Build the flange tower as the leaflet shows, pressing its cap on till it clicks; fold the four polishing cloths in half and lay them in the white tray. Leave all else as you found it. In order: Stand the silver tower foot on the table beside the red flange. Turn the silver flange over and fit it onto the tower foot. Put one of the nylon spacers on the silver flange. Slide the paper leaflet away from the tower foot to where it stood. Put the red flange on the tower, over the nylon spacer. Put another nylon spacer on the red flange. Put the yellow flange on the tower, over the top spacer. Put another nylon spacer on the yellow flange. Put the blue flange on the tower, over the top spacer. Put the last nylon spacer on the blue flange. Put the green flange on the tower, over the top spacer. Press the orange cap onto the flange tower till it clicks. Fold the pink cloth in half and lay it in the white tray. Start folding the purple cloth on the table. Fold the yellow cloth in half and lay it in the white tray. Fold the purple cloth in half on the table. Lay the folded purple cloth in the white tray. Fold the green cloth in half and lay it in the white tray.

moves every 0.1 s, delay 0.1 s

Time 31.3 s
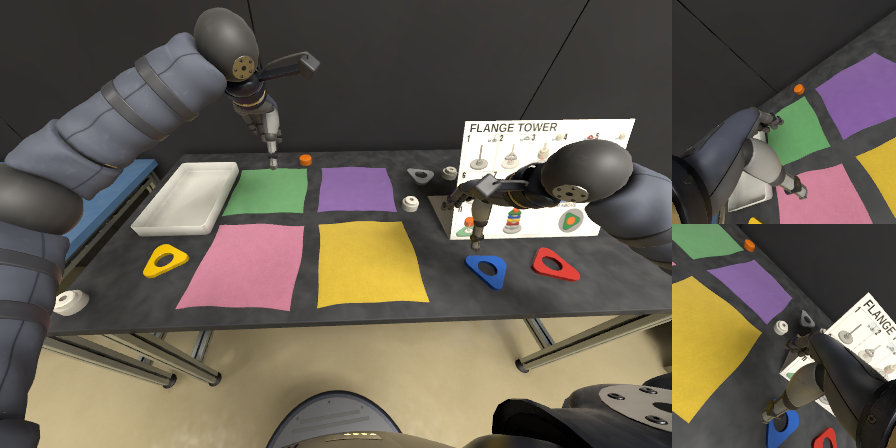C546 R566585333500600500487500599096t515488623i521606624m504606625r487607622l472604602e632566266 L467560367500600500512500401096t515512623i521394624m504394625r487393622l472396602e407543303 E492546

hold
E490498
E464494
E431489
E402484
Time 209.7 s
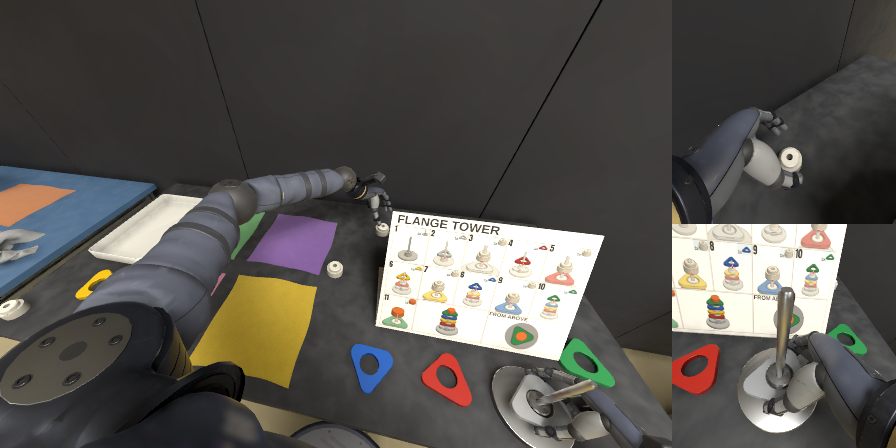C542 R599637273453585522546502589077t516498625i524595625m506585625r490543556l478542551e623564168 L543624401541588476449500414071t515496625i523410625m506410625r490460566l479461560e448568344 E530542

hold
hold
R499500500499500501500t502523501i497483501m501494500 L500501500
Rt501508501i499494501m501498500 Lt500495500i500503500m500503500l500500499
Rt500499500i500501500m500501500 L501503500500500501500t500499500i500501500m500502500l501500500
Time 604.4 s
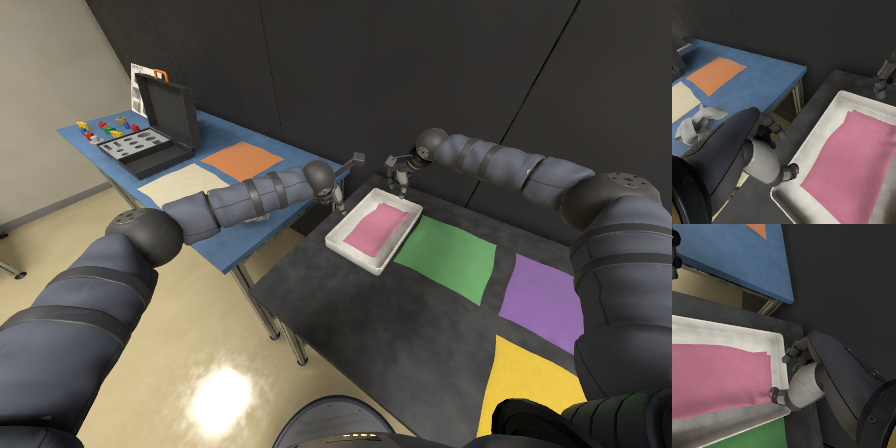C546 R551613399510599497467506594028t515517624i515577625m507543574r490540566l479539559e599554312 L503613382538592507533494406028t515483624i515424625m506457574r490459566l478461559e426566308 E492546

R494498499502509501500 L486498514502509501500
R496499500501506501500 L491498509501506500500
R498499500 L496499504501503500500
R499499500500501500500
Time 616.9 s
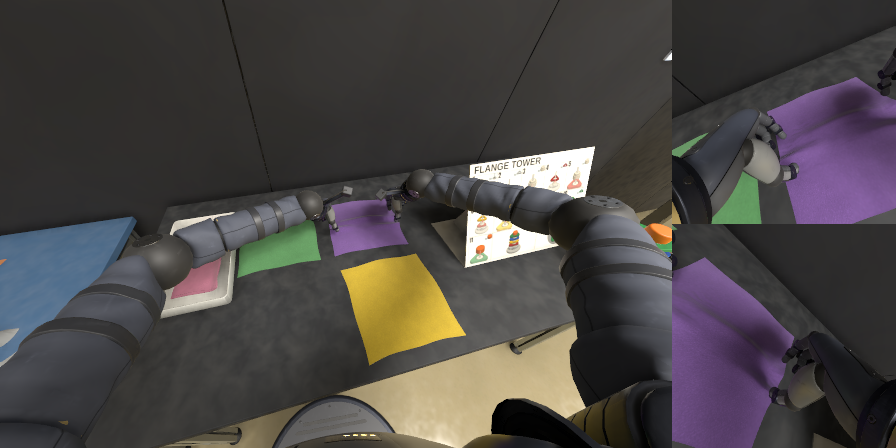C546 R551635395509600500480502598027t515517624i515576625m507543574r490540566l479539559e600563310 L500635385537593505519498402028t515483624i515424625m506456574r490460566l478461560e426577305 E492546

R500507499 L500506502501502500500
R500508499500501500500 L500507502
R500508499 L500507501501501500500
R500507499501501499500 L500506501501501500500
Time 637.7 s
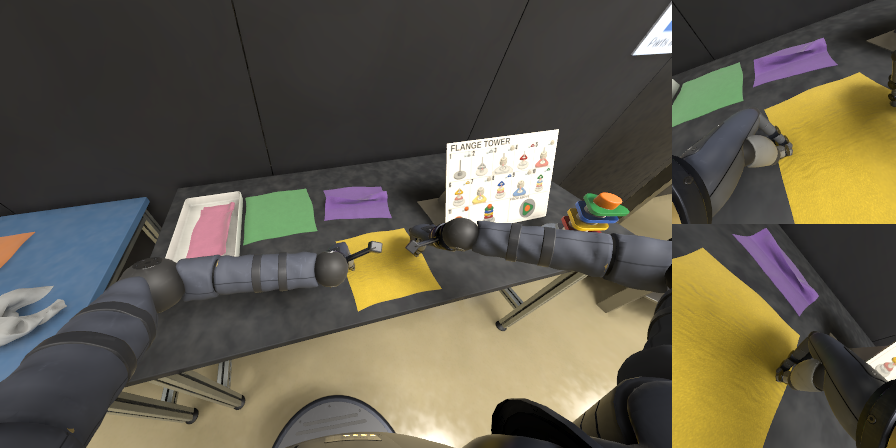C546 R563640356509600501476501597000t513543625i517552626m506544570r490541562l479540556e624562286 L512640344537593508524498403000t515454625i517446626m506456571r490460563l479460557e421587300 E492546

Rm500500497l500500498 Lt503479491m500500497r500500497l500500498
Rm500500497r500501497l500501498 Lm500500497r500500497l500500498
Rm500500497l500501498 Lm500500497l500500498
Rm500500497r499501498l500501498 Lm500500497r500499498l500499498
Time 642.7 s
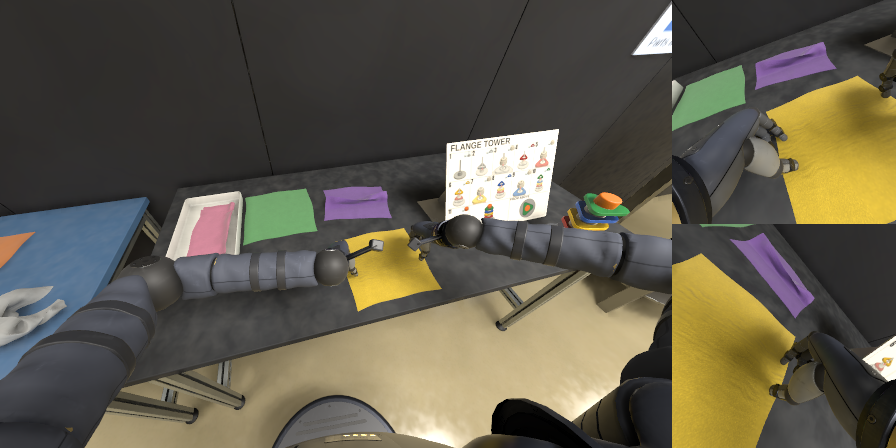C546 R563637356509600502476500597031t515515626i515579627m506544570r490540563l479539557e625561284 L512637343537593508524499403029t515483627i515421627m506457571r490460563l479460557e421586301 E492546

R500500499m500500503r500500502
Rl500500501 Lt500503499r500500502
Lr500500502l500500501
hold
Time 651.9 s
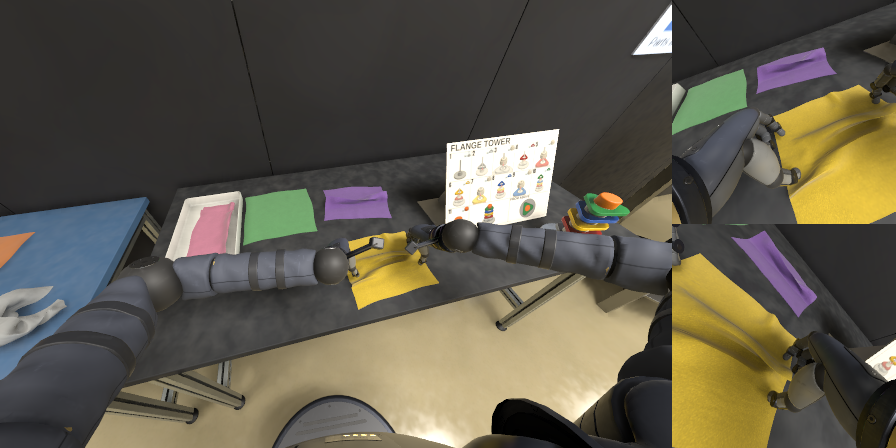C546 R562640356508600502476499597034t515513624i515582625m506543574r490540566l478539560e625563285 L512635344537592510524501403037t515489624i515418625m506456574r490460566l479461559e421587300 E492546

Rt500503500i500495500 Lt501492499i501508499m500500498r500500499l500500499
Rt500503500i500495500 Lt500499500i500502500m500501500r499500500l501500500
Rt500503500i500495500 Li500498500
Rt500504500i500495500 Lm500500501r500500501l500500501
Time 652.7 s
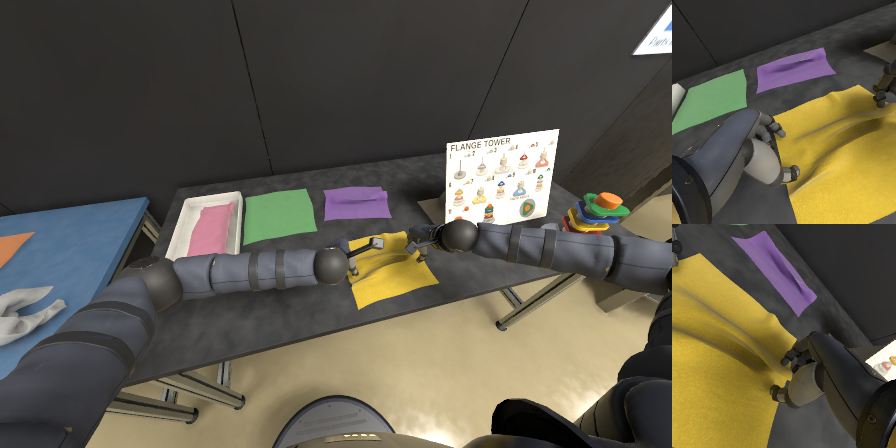C546 R562640356508600502476499597020t515521624i515570626m506543574r490540566l478539560e625563285 L512635344537592510524501403033t515486624i515420625m506456574r490460566l478461560e421587300 E492546

Rt500504500i500495500
Rt500504500i500494500
Rt500504500i500494500
Rt500504500i500494500
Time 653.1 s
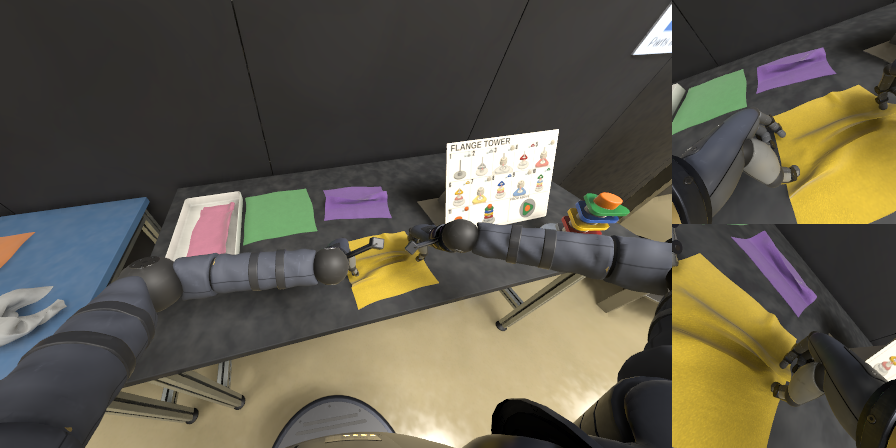C546 R562640356508600502476499597013t515526624i515564626m506543574r490540566l478539560e625563285 L512635344537592510524501403033t515486624i515420625m506456574r490460566l478461560e421587300 E492546

Rt500505500i501494500
Rt500505500i501494500
Rt500505500i501494500
Rt500505500i501494500
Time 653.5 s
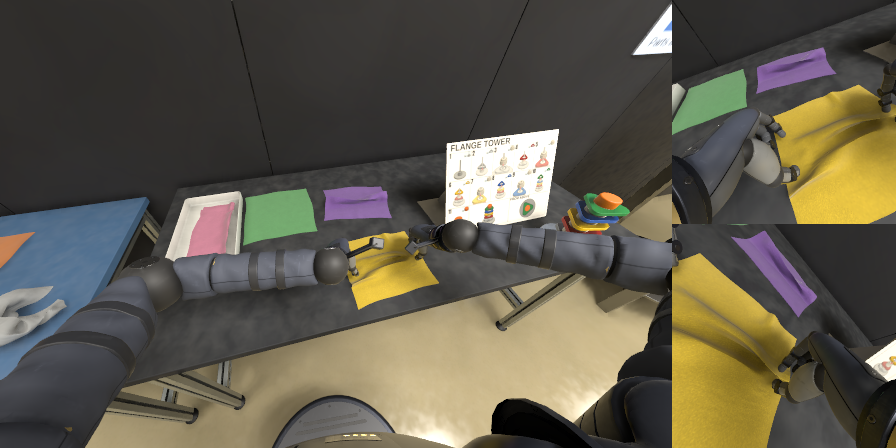C546 R562640356508600502476499597004t515531624i516557626m506543574r490540566l478539560e625563285 L512635344537592510524501403033t515486624i515420625m506456574r490460566l478461560e421587300 E492546

Rt500505500i501494499
Rt500505500i501493498
Rt500505500
Rt500505500
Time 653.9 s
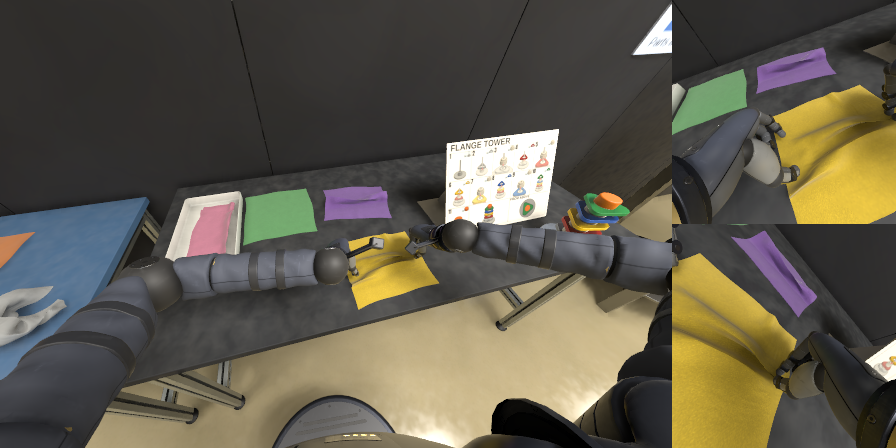C546 R562640356508600502476499597000t515537625i517550625m506543574r490540566l478539560e625563285 L512635344537592510524501403033t515486624i515420625m506456574r490460566l478461560e421587300 E492546

Rt500506499
Rt500508499
Rt500508499
hold
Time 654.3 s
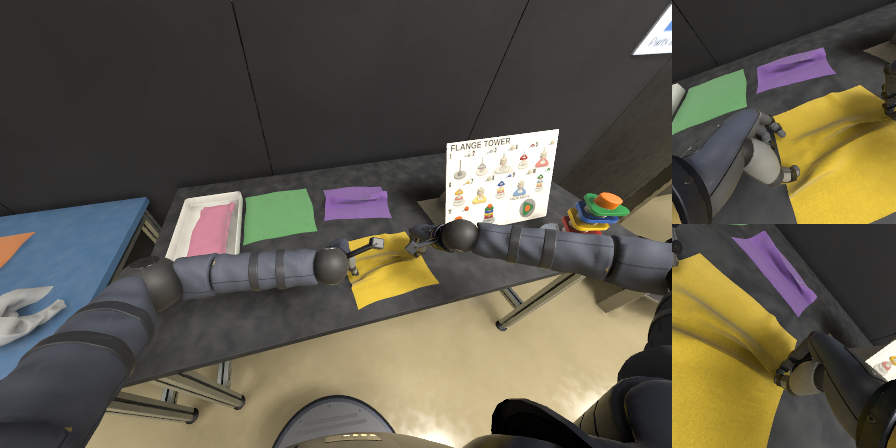C546 R562640356508600502476499597000t515539625i517550625m506543574r490540566l478539560e625563285 L512635344537592510524501403033t515486624i515420625m506456574r490460566l478461560e421587300 E492546

Ri500499500
Rt501510496i501491497m500500499r500500499l501501499
Rt502517493i503483493m500500497r500500497l501500497
Rt503522490i504477490l501501497
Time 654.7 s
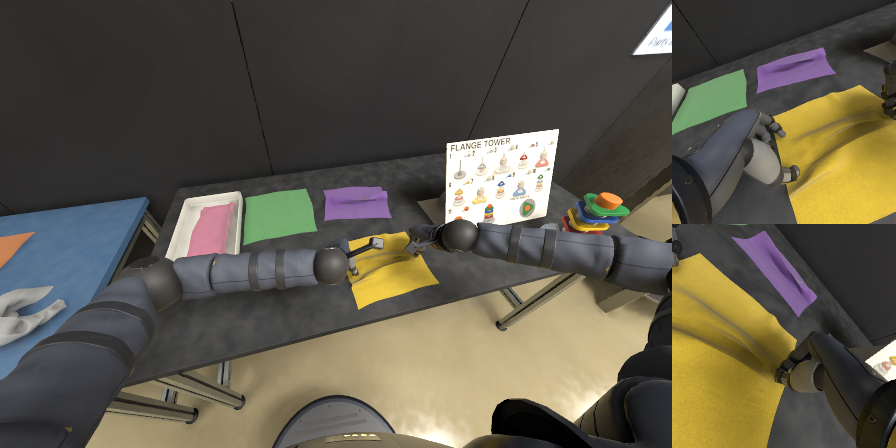C546 R562640356508600502476499597000t515542625i517552626m506543574r490540566l478539560e625563285 L512635344537592510524501403033t515486624i515420625m506456574r490460566l478461560e421587300 E492546

Rm500500497r500500497
Rm500500497r500500497l501501497
Rm500500497
Rm500500497r500500497
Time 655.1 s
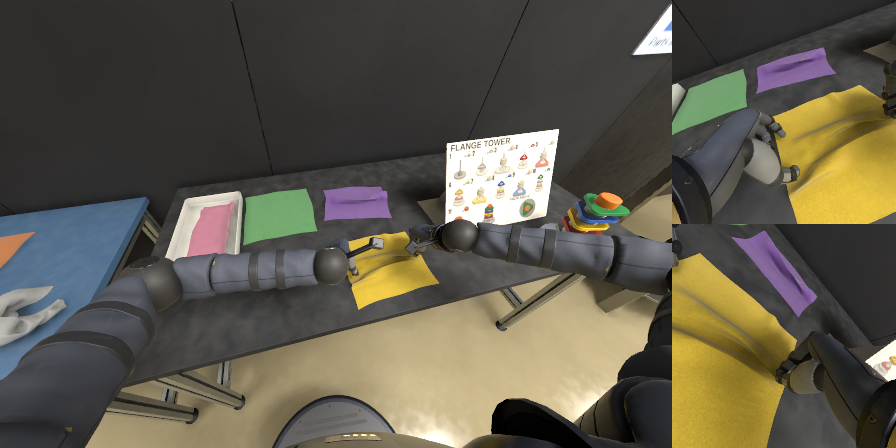C546 R562640356508600502476499597000t514542624i517550625m506544570r490540562l479540555e625563285 L512635344537592510524501403033t515486624i515420625m506456574r490460566l478461560e421587300 E492546

Rm500500497r500501497l500500498
Rm500500497l500500498
Rm500500497r500501497l500500498
Rm500500497l500501498
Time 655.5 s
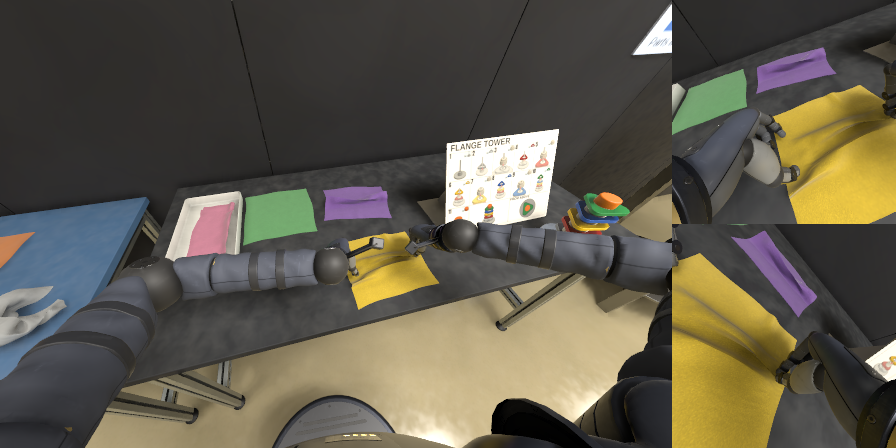C546 R562640356508600502476499597000t514542624i517550625m506544566r490541558l479540553e625563285 L512635344537592510524501403033t515486624i515420625m506456574r490460566l478461560e421587300 E492546

Rm500501498
Rm500501498r500501499
Rm500501499l500501499 L499500500
Rr499501499
Rr499501499
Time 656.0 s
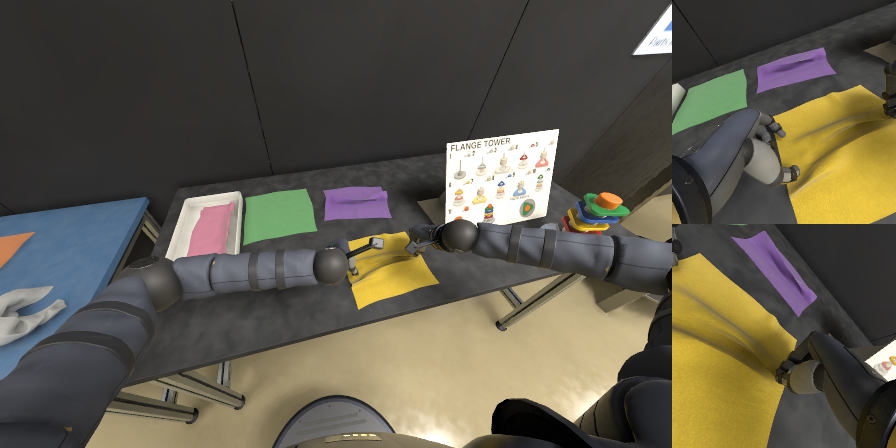C546 R562640356508600502476499597000t514542624i517550625m506545563r490542556l478542551e624563285 L512635344537592510524501403033t515486624i515420625m506456574r490460566l478461560e421587300 E492546

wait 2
R500496500 L499499502t500498500i500501500
R500492500 L499498504t500492499i500506500m500500499r500500499l501500499
R500487500 L498496505t500497500i499503500m499500500r500500499l501500500
R499486501i503480491 L498496506t500494500i500505500
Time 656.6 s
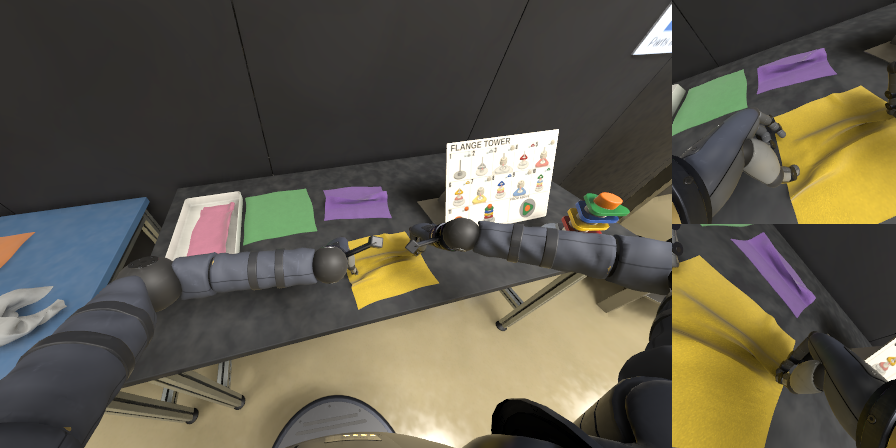C546 R562638356508600503476499597000t514542624i517550625m506545563r490543556l478542551e625562285 L512635345537592510524501403030t515484624i515422625m506456574r490460566l479461560e420586300 E492546

R498490506499500500500t502510495i501490495m500500502r500499502l500499501 L497498509t500502500i500499500r500500501
R497495510t502490499i499510500m500499506r500498506l501498505 L497499511499500500500e500494503
R496499512t501477501i498524501m500497509l500499506 L497500513m501500500e500493503
R496500513499500499500t501476501i498524501m500498506l501498507 L498501513499500500500
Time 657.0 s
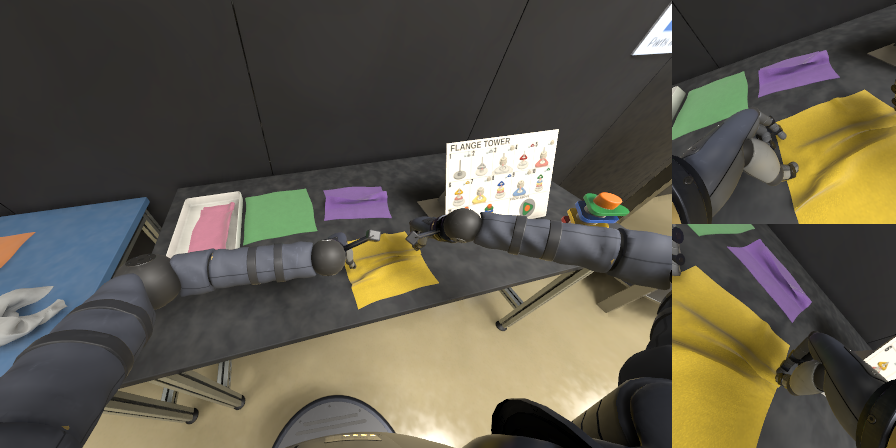C546 R561634358508600502476500597000t514541624i517552625m506544565r490542558l478541552e624561286 L511634348537592509524500403027t515482624i515424625m506456574r490460566l479461560e420585301 E492546

R496500513i499518500m500500502r500500502 L498501512499500500500
R496500513t500493499m500500502r500500502 L497500512499500500500
R496500513m500501503r500500502 L497500512499500500500
R496501513499499500500r500500502l500500501 L497501512499500500500
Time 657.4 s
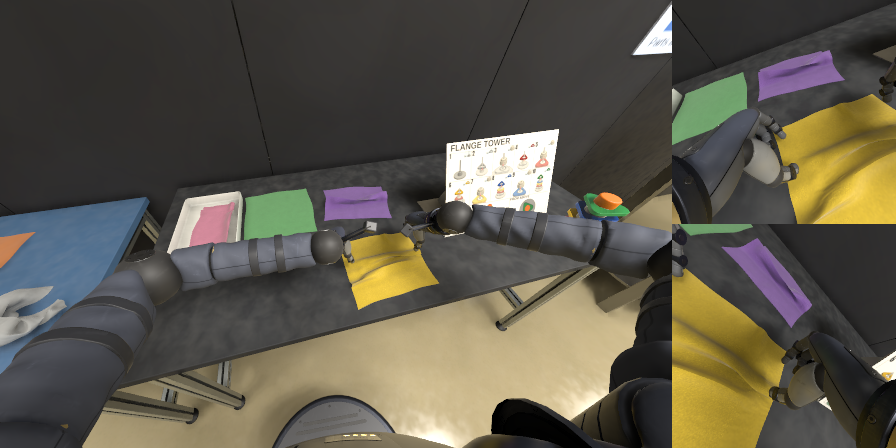C546 R560634364509600501476501597026t515518625i515576626m506543571r490541563l479539559e621562290 L510635354537593508524498403028t515483624i515423625m507456574r490460567l479461560e421584302 E492546

R497504510m500501502r500500502 L497504509
R498507506 L498507506
R499509503r500500502 L499509503
R500510502 L499509502
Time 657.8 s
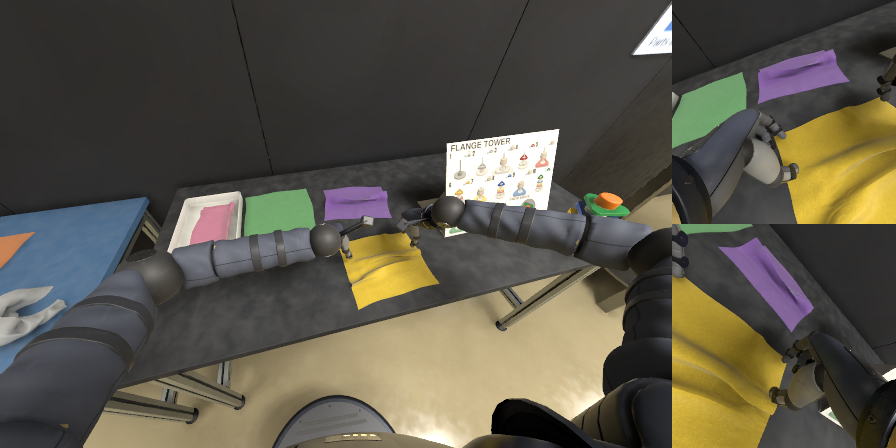C546 R559636368509600500475502597027t515518624i515576625m506544574r490541565l478539560e619563293 L509636358537593507524497403028t515483624i515423625m507456574r490460567l479461560e421584302 E492546

R500509501 L500508501
R499506501 L500505501
L500502500
R500501500
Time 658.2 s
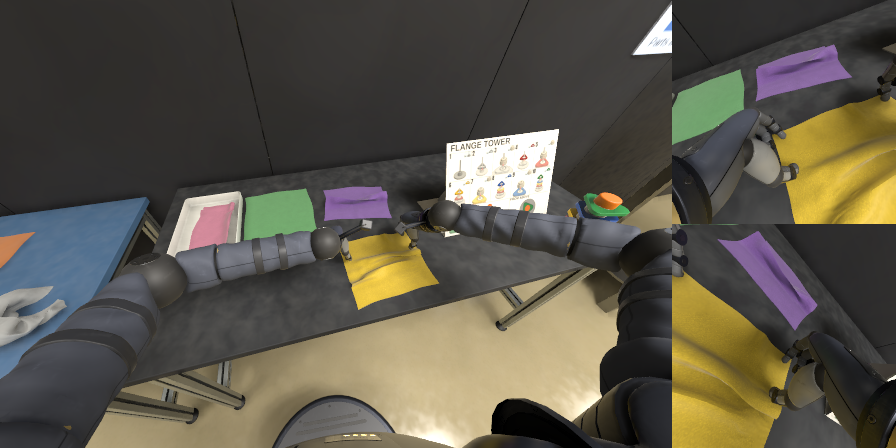C546 R558640369509600500475502597027t515518624i515576625m506544574r490541566l478539560e618565294 L509640359537593507524497403028t515483624i515423625m507456574r490460567l479461560e422585301 E492546

L500500500
hold
hold
L500501500
R500501500
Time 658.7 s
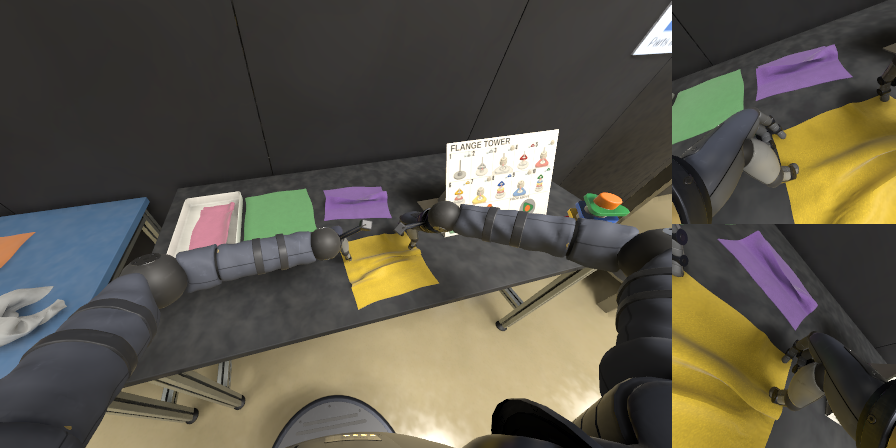C546 R558640369509600500475502597027t515518624i515576625m506544574r490541566l478539560e617565294 L509640359537593507524498403028t515483624i515423625m507456574r490460567l479461560e422586301 E492546

hold
L500501499
R500501499
L500501500
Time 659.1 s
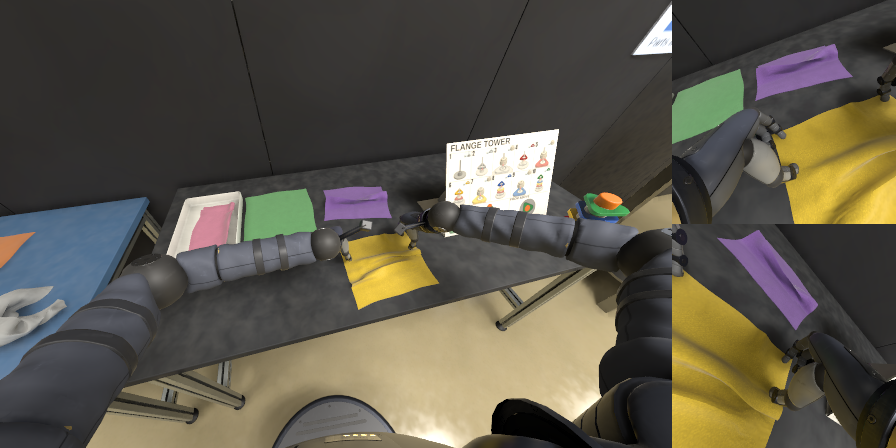C546 R558640369509600500476502597027t515518624i515576625m506544574r490541566l478539560e617565294 L509640359537593507524498403028t515483624i515423625m507456574r490460567l479461560e422586301 E492546

L499501500
R499501501 L499502501
R499502505 L499503503
R498502508 L498502506
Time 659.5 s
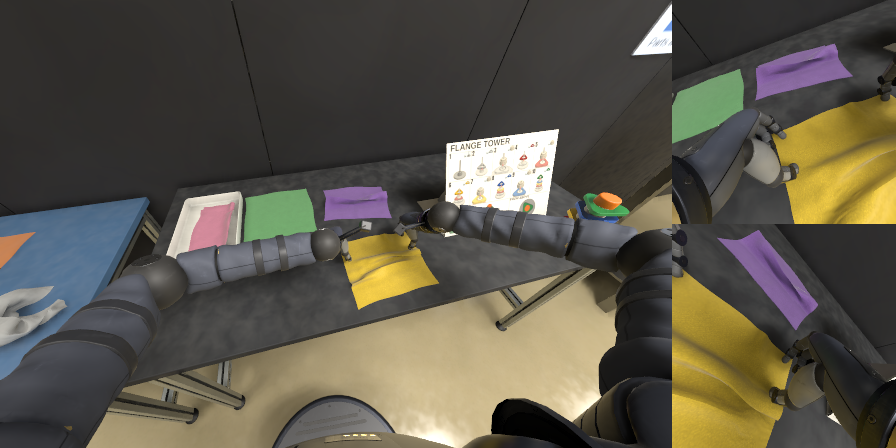C546 R558640370509600500476502597027t515518624i515576625m506544574r490541566l478539560e617565295 L509641359537593507524498403028t515483624i515425625m507456574r490460567l479461560e422586301 E492546

R498501511 L498502508i499498501
R498501512 L497502509
R498502512i499504501 L497503509i499496501
R498502512i499505501 L497503509i499493501
